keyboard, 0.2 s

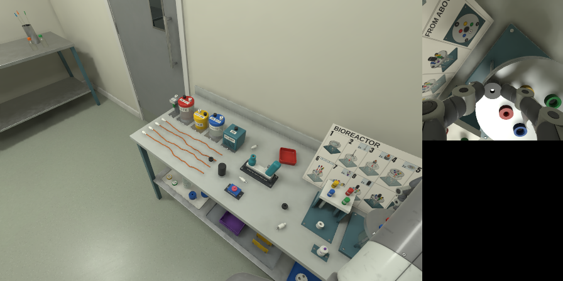R 679 705 331, 0 100 0, -7 0 -100, 20, tips 0 -23 176, 30 125 157, 0 20 179, -30 125 157. Base. Camera 878, 0 72 70, 100 0 0

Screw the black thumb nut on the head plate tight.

> f1 e25 x15
